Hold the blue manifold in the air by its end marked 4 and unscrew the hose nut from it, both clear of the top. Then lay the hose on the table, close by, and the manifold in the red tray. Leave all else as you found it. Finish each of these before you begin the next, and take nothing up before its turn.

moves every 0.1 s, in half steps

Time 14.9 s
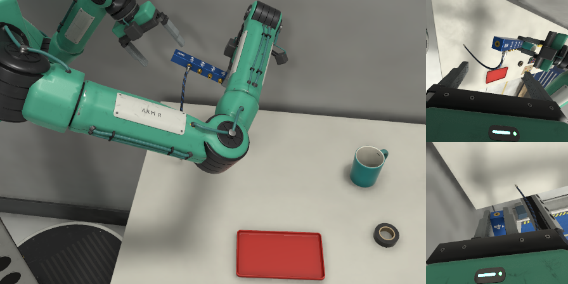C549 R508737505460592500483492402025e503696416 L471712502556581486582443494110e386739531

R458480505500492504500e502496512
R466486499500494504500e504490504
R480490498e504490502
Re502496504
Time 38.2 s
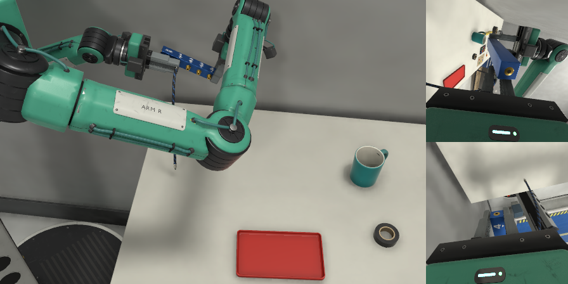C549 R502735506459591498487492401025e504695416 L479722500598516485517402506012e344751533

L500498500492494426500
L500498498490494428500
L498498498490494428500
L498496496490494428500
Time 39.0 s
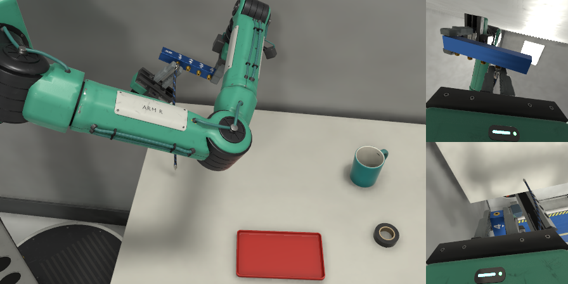C549 R502735505459591497489492401025e504695416 L478721500565424498425435515012e350751501

hold
hold
L498498498500500500500
hold
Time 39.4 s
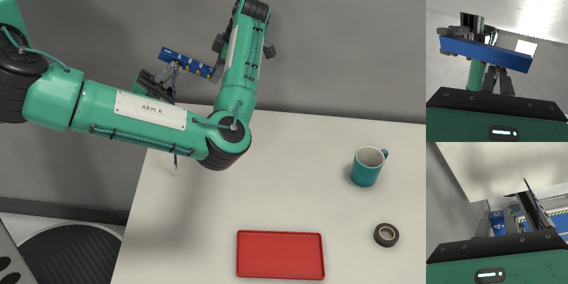C549 R501735505458591497489492401025e504695416 L478720500562422498423438516012e352751502

L500498498500500502511
L500500502500502514500
L500500504503502530500
L498500504503500552500
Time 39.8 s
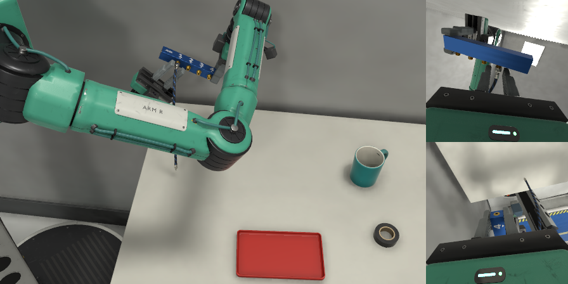C549 R502735506458591498488492401025e504695416 L479721501571429497430430515023e347752503

L498502502504500568500
L498504500506502574500
L500504500508502574500
L500504504508502574500
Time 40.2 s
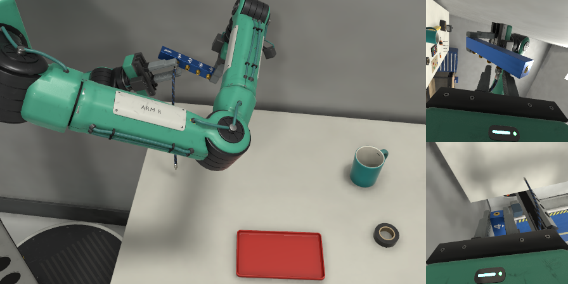C549 R501734505458591498488492401025e504695416 L479721500597475493476404511023e335753511

L498504504508504574500
L496504502508504572500
L496504500508506574500e598488562
L496504496508508576500
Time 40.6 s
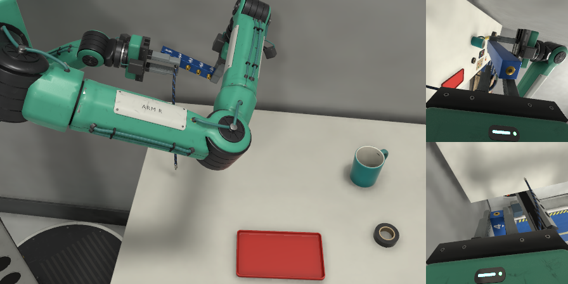C549 R502735506458591498488492401025e504695416 L479722501595529490530405504023e349752525

L494504498508510578500
L492504498506510580500e652456518
L492502498504510580500
L492498500504510568500e624444505
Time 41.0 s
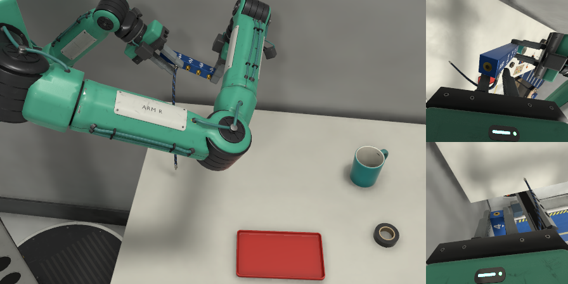C549 R502735506458591498488492401025e504695416 L478724501562577487577437495023e379743529

L494496498501508550477e589448526
L494498500501504528500
hold
hold
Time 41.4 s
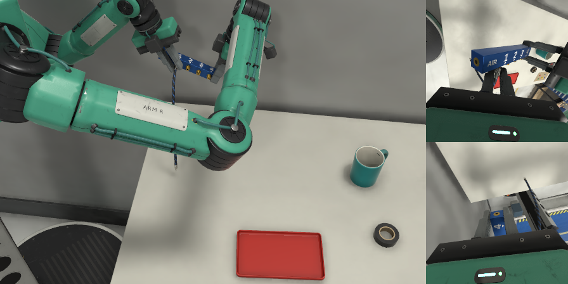C549 R502735506458591498487492401025e504695416 L478723501542590486590457491012e391736532

hold
L498498500498498488500e484508510
L500498502497496470500
L500500502495494450500
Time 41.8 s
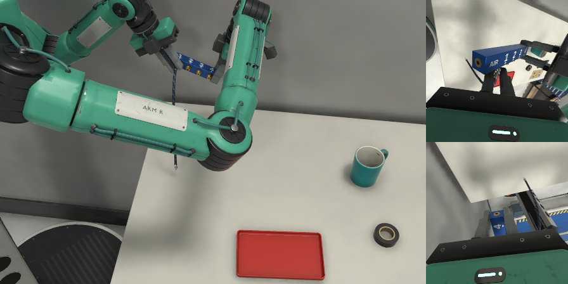C549 R502735505458591498487492401025e504695416 L478723500551585486585448492012e386739533

L500498502492494432500
L500496502490494422500
L500494502490494422500
L502496502492492424500e369528479
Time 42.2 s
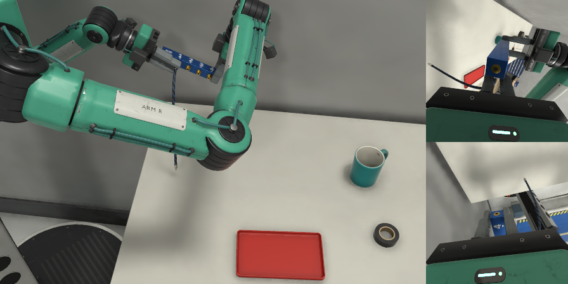C549 R502735506459591498487492401025e504695416 L479722500588545484546411501012e357749532

L502496502492492424500
L500498502492494424500
L500496500492494424500
L498496498492494426500
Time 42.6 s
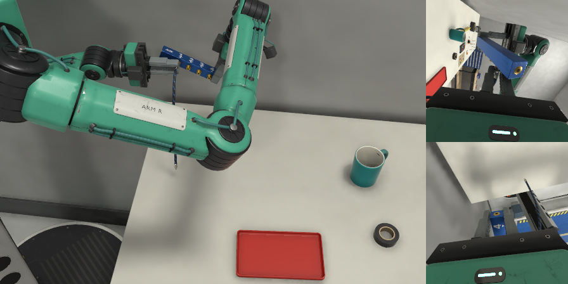C549 R502735506459591498487492401025e504694416 L479721501599489487490401510012e337752522

L498496498490494426500
L498496498490494424500
L498498498490494424500
L496498498492496438500
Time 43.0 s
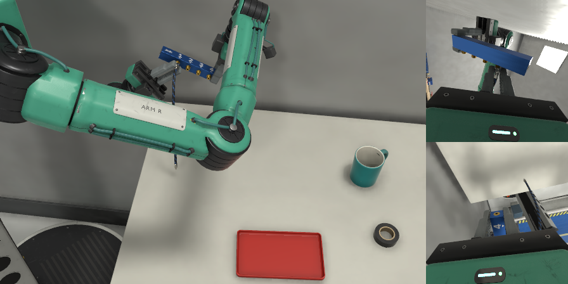C549 R502735505459591498488492401025e504694416 L478721500577436495437423515012e343752507

L496498498495498458500
L496496498497498476500
hold
hold
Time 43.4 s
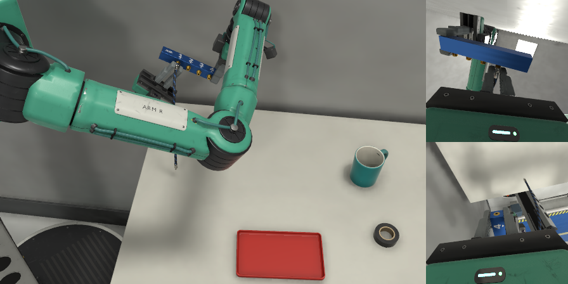C549 R502735505458591497488492401025e504694416 L478720500562422498423438515012e352751505

hold
L498500500500502516511
L498502502503504534500
L498500504505504554500
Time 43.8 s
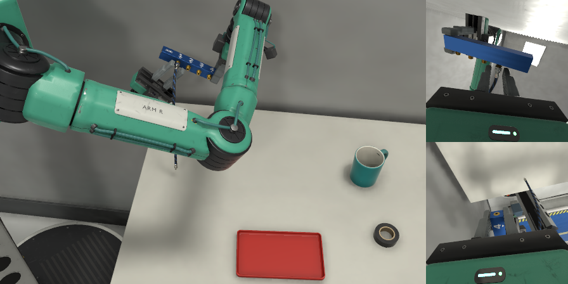C549 R502735506458591498488492401025e504695416 L479721500571430497431429515023e347752506

L498502502508504570500
L498502502508504576500
L498504500508504576500
L500504502508504574500
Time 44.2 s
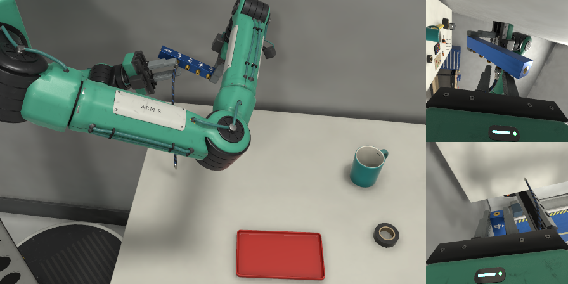C549 R501734506458591498488492401025e504695416 L479721500597478490479403511023e335753515

L500504502508506572500e546498583
L496504500508506572500
L494506500510506574500
L494504498510508576500e629476543
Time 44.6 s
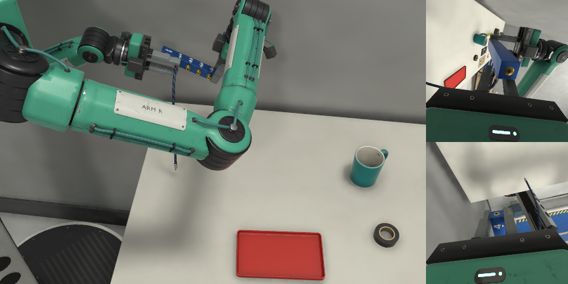C549 R502735506458591498488492401025e504695416 L479722501594531486532405504023e350751529

L494504498508508580500
L494504498508508582500
L494500498508508578500e646440504
L492498500506506564500
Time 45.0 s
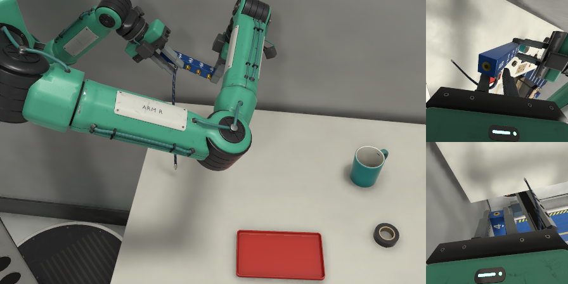C549 R502735506458591498488492401025e504695416 L478723500560579485579439494023e381742532

L492498500503504546477e578454510
L492498500503502524500e542472515
hold
hold
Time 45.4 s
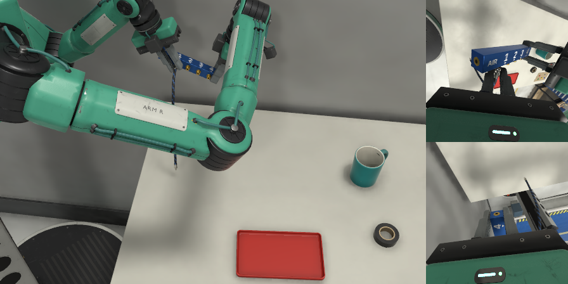C549 R502735506458591498488492401025e504695416 L478723500542590487590457491012e391736533

L496498500500500498500
L498498500498498484500
L500498500497496466500
L500498502495494446500
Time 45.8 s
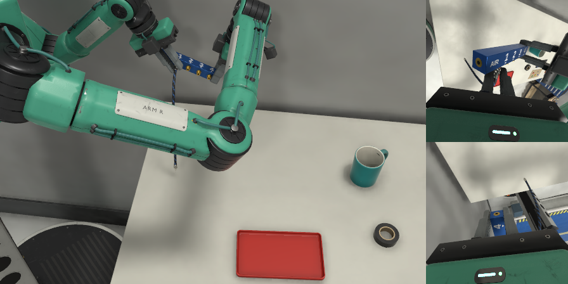C549 R502735505458591498487492401025e504695416 L478723500553584486584446493012e385739534

L500496502492494430500
L500496502490494422500
L500496502490494422500
L500496502492494424500e371528477
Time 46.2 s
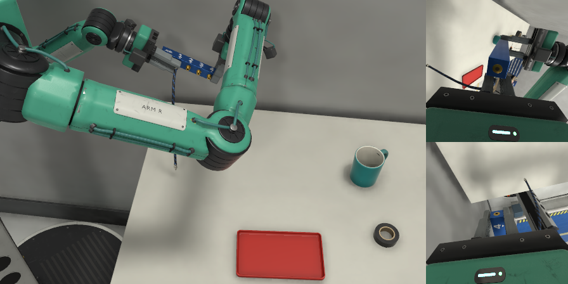C549 R502735506459591498487492401025e504695416 L479722500589543484543410502012e356750533

L502496502492492424500
L500496502492492424500
L498498500492494424500
L498496500492494426500
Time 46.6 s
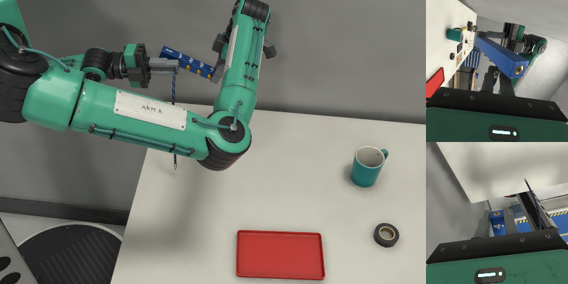C549 R502735506459591498487492401025e504695416 L479721500598486487487401510012e336753521

L498496498490494426500
L498496498490494426500
L496498498490494428500
L496496498493496442500
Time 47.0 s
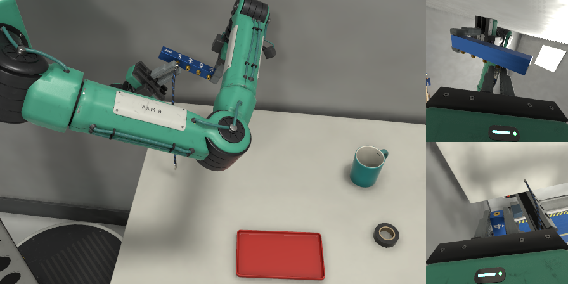C549 R502735505459591498488492401025e504695416 L478721500576435495436424515012e344752506

L496496498495498460500
L494496498497500478500
hold
hold
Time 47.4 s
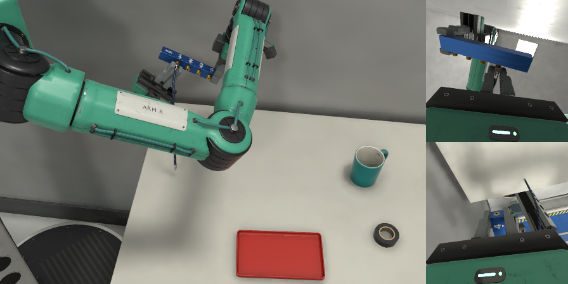C549 R502735505458591498488492401025e504695416 L478720500562422498423438515012e351751505

hold
L498500500500502516511
L500502502503502534500
L500502504505504552500
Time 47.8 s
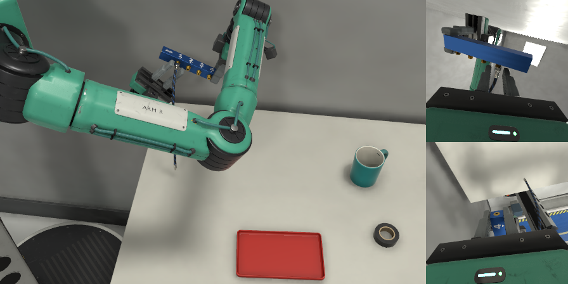C549 R502735505458591498488492401025e504695416 L478721500572430497431429515023e346752506

L500502502508504566500
L498502502508504574500
L498502500508504574500
L498504502508504574500e510500582
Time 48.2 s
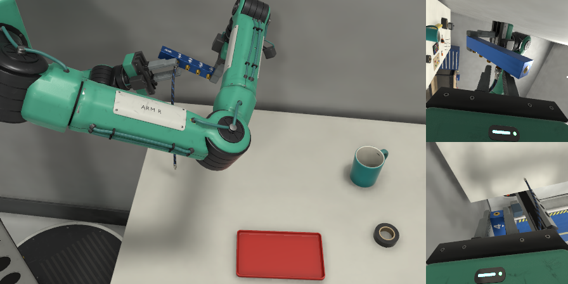C549 R501734506458591498488492401025e504695416 L479721500597476490477403511023e336753515

L500504502508506572500
L498504502508506572500
L496506500508506574500
L494506498510506578500
